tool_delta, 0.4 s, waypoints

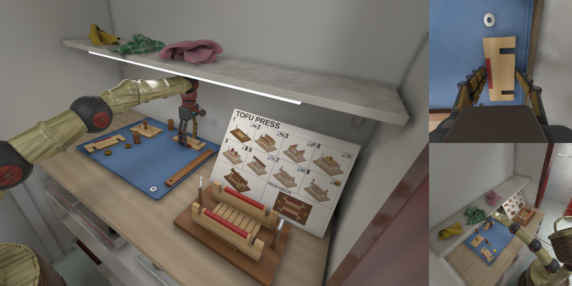R -95 524 879, 0 100 0, 55 0 84, 78. Base. Camera 554, 3 52 85, 100 -6 0

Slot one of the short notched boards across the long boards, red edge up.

R500500504500500500500 B500500500
